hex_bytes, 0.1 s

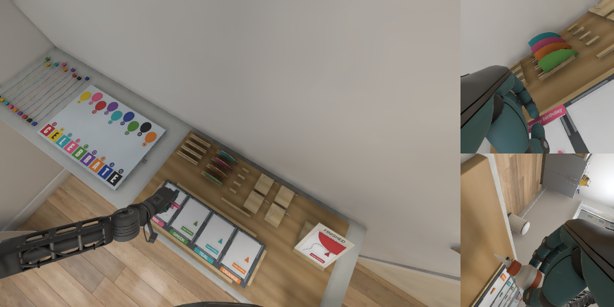R 224 752 -284, -54 33 78, -77 19 -61, 27, tips 15 25 124, 24 67 126, 6 67 125, -11 43 55. L -234 767 88, 1 100 1, -52 2 -86, 3, tips 18 -33 106, 19 -58 108, 6 -44 69, -10 -41 61. Base. Head 3 69. Camera 874, 0 93 36, 100 0 0

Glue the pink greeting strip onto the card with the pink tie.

800800800800800800DF98008008008008008008008008008008008007868D98A18047FF7F1FFF800800800800800800800800800800800800800800800800800
